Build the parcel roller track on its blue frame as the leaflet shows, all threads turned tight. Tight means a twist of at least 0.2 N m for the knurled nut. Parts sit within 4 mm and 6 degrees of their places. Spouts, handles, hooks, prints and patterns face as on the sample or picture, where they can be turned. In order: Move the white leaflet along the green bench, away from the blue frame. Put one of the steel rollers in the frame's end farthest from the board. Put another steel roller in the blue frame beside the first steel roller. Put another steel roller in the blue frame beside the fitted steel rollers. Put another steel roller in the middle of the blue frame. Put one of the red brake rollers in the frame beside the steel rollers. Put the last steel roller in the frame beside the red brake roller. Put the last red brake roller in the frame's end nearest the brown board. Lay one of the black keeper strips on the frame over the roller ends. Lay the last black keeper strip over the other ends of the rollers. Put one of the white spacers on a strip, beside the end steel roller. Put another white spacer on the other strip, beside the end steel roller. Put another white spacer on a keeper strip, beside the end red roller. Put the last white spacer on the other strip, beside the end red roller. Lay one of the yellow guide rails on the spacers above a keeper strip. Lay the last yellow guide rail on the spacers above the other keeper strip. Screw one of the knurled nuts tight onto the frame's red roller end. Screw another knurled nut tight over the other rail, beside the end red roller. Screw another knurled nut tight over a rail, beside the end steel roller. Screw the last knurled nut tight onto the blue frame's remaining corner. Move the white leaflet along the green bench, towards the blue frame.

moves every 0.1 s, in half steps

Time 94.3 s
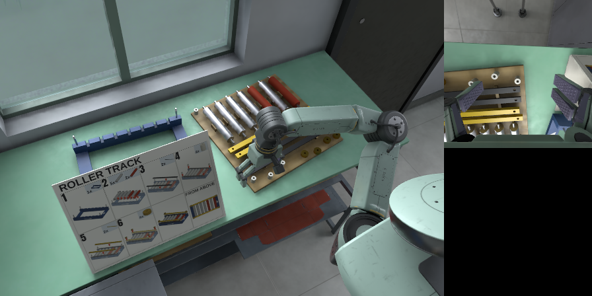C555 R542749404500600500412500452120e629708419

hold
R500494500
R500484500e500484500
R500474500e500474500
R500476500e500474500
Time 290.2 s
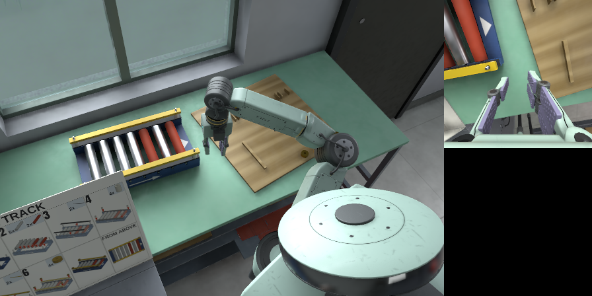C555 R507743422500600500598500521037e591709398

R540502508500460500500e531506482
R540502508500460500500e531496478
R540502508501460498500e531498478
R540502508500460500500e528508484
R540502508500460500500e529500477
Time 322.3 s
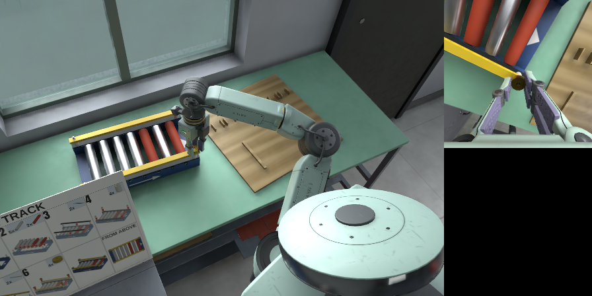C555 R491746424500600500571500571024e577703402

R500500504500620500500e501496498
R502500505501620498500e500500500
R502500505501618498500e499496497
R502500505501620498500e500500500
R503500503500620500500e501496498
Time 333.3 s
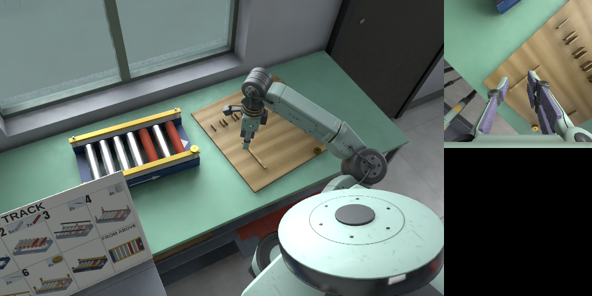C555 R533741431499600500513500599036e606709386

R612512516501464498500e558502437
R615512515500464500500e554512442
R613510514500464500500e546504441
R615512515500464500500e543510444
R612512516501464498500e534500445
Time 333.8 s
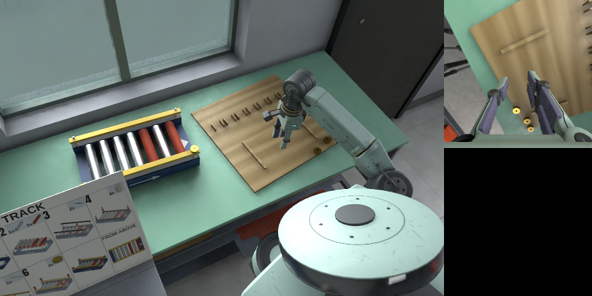C555 R565744435499600500479500598036e620711370

R611512515501466498500e529500449
R615514515501468498500e525504454
R611520515500468500500e520500456
R596528514501468498500e516504466
R582532510501468498500e516516476
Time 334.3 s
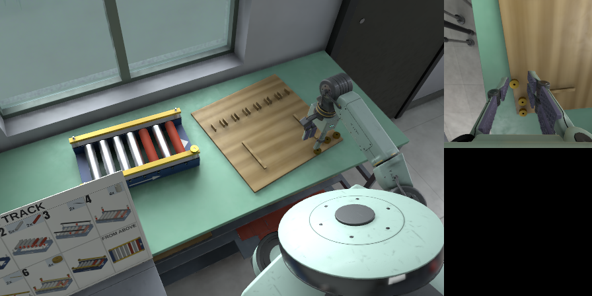C555 R590748438499600500454500589036e626711359

R558538507501476498500
R538540507500486500500
R516534504
R506524500
R501512498501500498500
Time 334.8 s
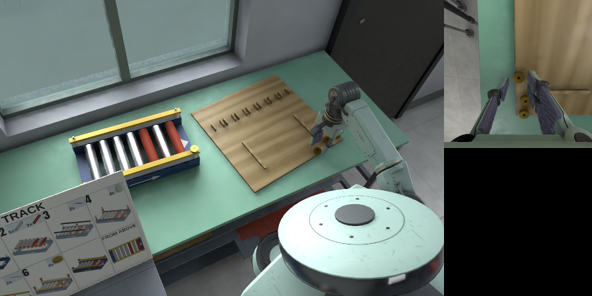C555 R599757439500600500444500583036e629717357

hold
hold
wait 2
R497508501
R497516503
R498526504
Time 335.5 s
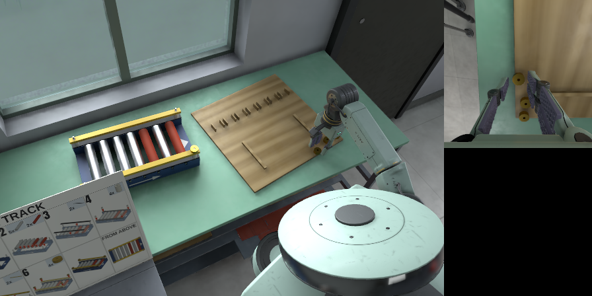C555 R598760440500600500444500583036e629718357

R499530502
R500526500
R500518500
hold
R500504500
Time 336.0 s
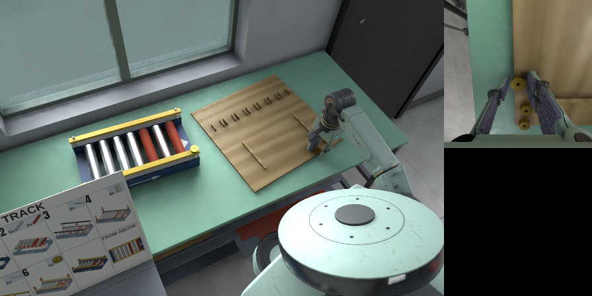C555 R598765440500600500444500583036e630721357

hold
R500500500500500500478
hold
hold
hold
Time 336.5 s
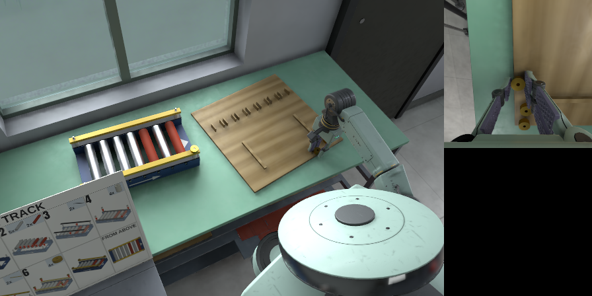C555 R598765440500600500444500583025e630721357

hold
hold
hold
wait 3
R500488500
R500474500
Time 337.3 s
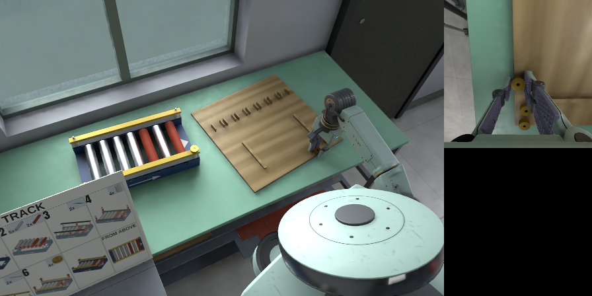C555 R598764440500600500444500583024e630720357

R500450500
R497430501
R483416504500494500500
R464418509500488500500
R438436513500476500500
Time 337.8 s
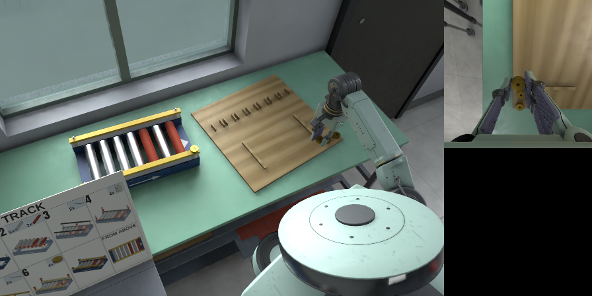C555 R595747441500600500441500581024e626712360

R421456519500468500500
R404478523500464500500
R393488528500464500500
R390496526500464500500
R387498527500462500500
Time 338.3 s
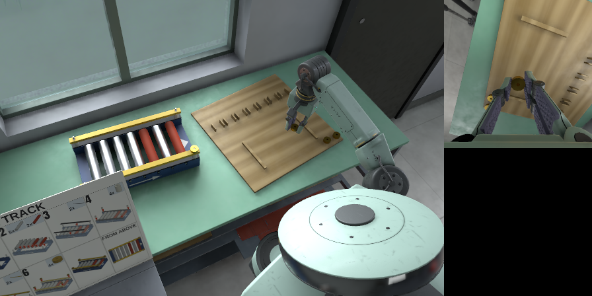C555 R571740447500600500419500559024e616709374

R389500528502462501500
R387500527502460501500
R390502526500460500500
R387500527500460500500
R389500528501462503500e427494556
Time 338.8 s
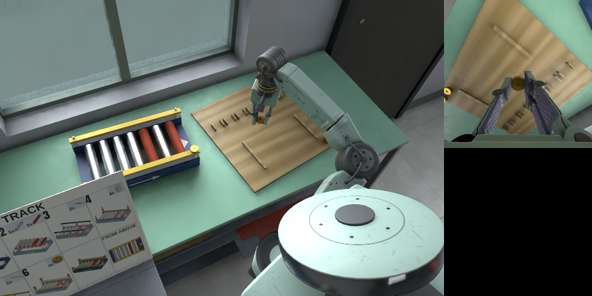C555 R545740453501600499405501531024e600708391

R389500528501460503500
R387500527502460501500
R390502526502462501500
R390500526502462501500
R389500528502460501500
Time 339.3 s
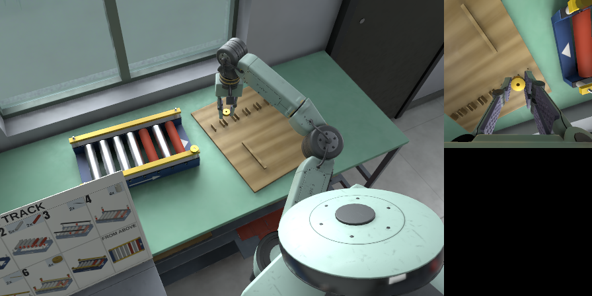C555 R513740460500600499400500493024e578708404

R392500527502462501500
R389500528502462501500
R390500526502468501500
R390500526502472501500
R397502525502474501500
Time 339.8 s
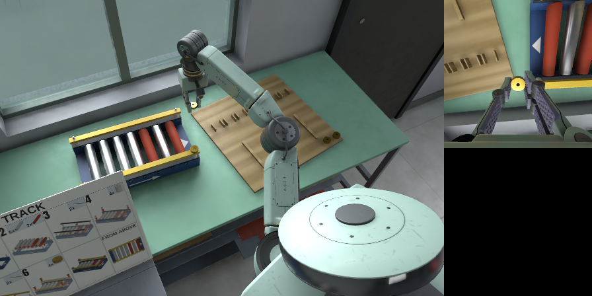C555 R485740467500600499407500463024e548709410

R410504524502472501500
R439504518502474501500
R463502511502478501500
R486500507502486501500
R495502502500492500500
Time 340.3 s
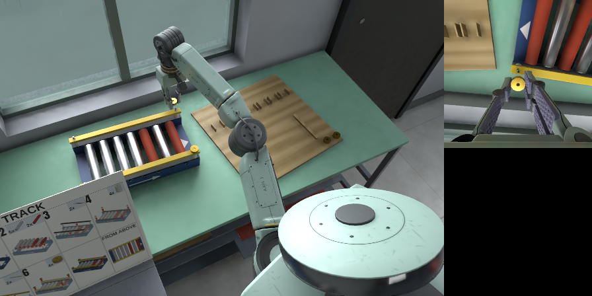C555 R470741471500600500416500445024e528710408

R499502502500496500500
hold
hold
hold
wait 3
R505500493
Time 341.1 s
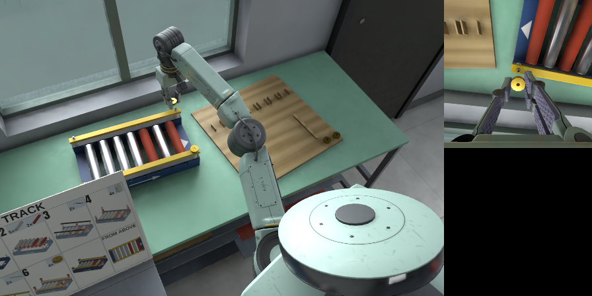C555 R470741471500600500417500444024e528710408

R510502487
R514506482
R512510481
R507510488500508500500
R502508494500516500500
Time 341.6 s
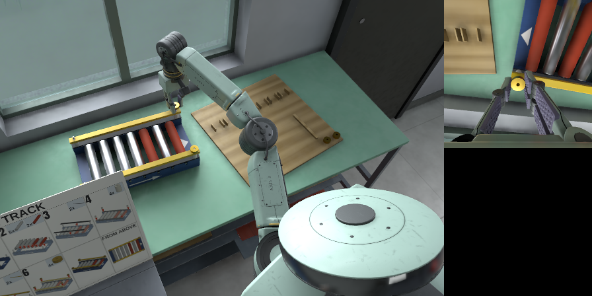C555 R473743467500600500417500444024e537710410

R501506498498520499500
R500506500498520499500
R499510502500518500500
R500512500502518501500
R502508501500512500500
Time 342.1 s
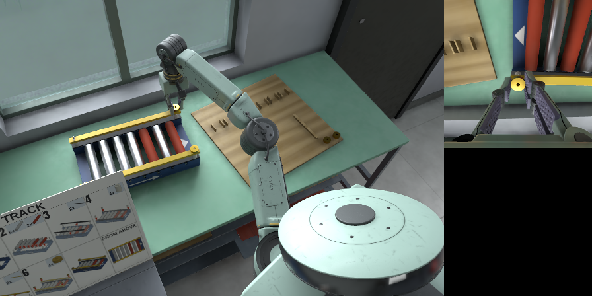C555 R473745467500600500408500460024e538711410

hold
hold
R499504502500544500500
R499504502500588500500
R501504503500608500500
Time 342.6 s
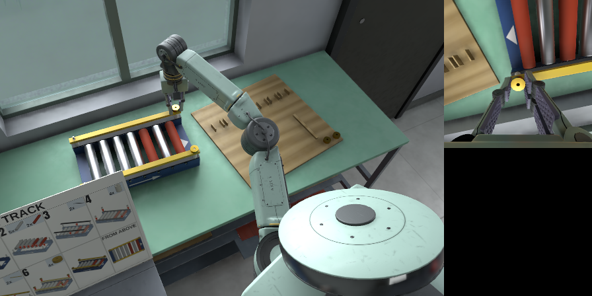C555 R473745467500600500400500490024e538711410

R501504503500610500500
R501504503500610500500
R501504503500614500500
R501504503498612499500
R501502503498612499500
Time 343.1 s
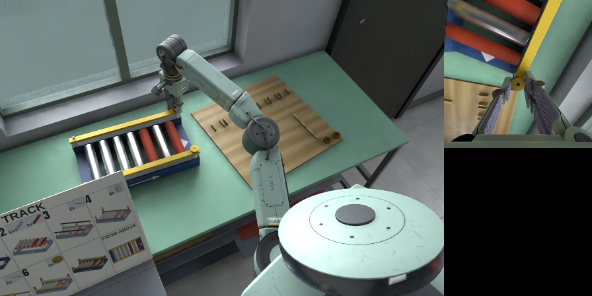C555 R472745467500600500435500576024e538710410

R502502501500614500500
R504502502501614498500
R504502502499612497500
R504502502498610499500
R504502502498612499500
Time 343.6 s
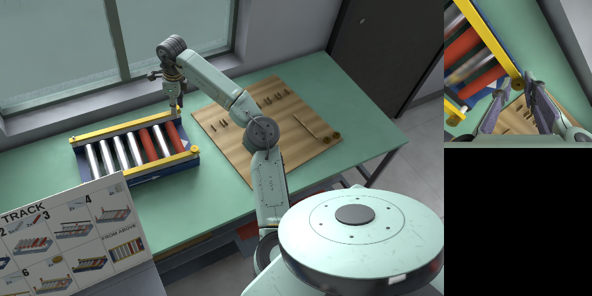C555 R472745467499600500527500596024e538708409

R502502501498612499500
R502502501498612499500
R503502499498612499500
R503502499498614499500
R503502499498612499500
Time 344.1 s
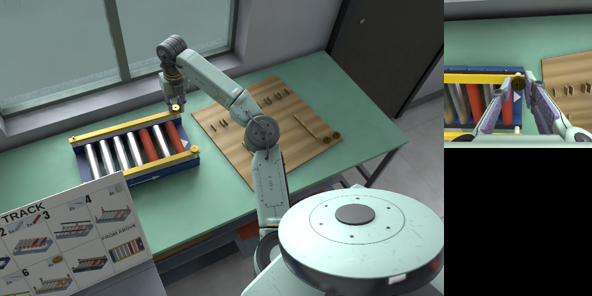C555 R472745467500600501595500531024e538706408

R503502499498612499500
R503502499498612499500
R503502499498614499500
R501502498498614499500
R501502498498610499500
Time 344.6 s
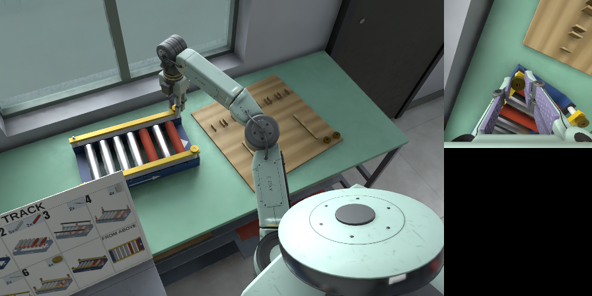C555 R473745467500600500578500438024e538704407

R501502498498610499500
R500502500498610499500
R500502500498612499500
R500502500498610499500e493484491
R500502500498606499500
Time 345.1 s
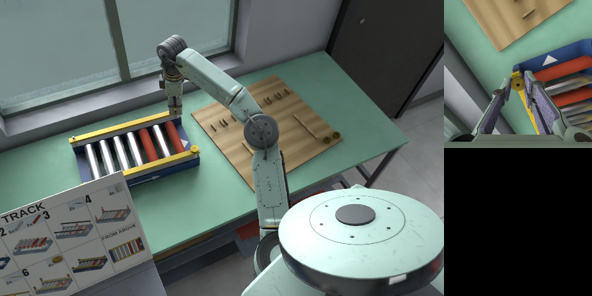C555 R473745467500600500494500400024e538701406

R500502500500570500500
R500502500500528500500
hold
hold
R499502502500484500510
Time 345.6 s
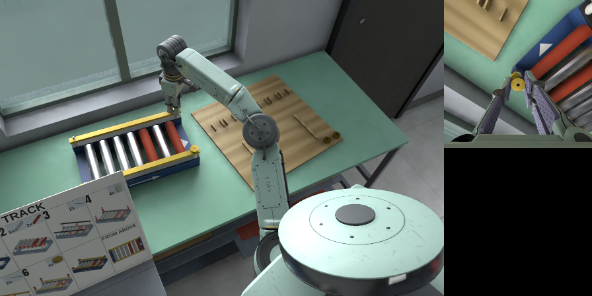C555 R473745467500600500463500407024e537700405

R499502502500464500507
R499502502500430500500
R500500500500402500500
R501498498500384500500
R500498500500382500500
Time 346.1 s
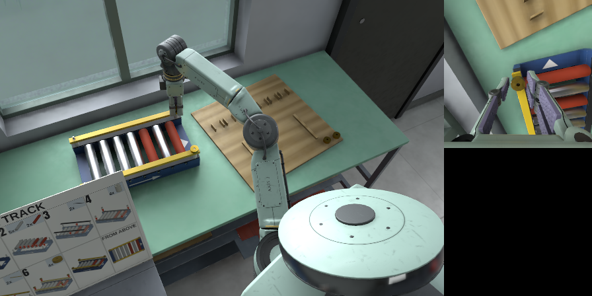C555 R473746467500600500527500404032e537702406

R500500500500380500500
R500502500500382500500
R500500500502382501500
R500500500502382501500
R500500500500382500500
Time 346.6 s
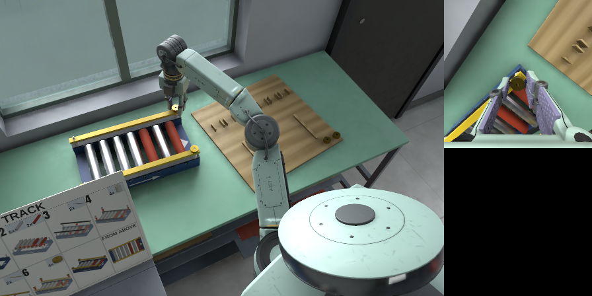C555 R473745467500600500597500475031e538704408

R500500500500380500500
R500500500500380500500
R500500500500382500500
R500500500500382500500
R498500499500380500500
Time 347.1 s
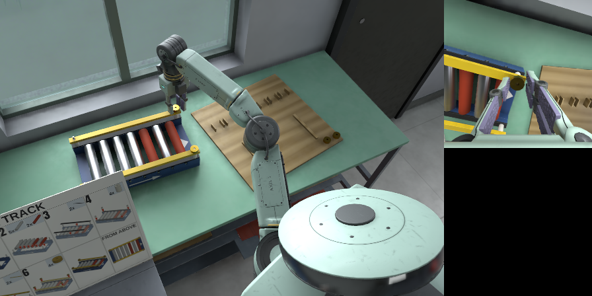C555 R473745467500600500570500571031e538707409

R500500500500380500500
R500500500500380500500
R500502500500384500500
R500500500500380500500
R500500500500382500500
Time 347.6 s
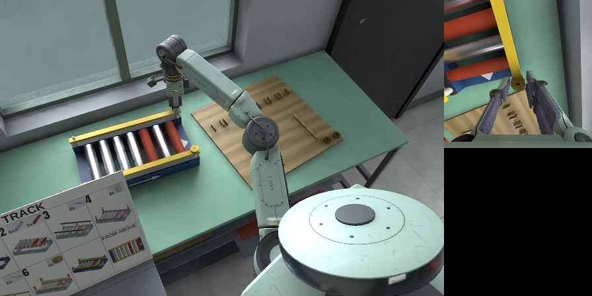C555 R473746467500600500484500599031e538709409

R500500500500382500500
R500500500500382500500
R500500500500382500500
R500500500500382500500
R500502500500382500500
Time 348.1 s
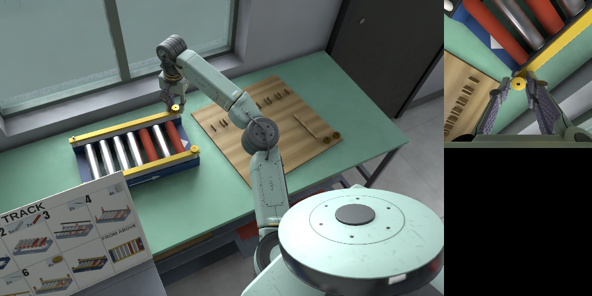C555 R473745467500600500403500526031e538711410

R500500500500382500500
R500500500500386500483
R500500500500410500500
R500502500500450500500
R500502500500518500500
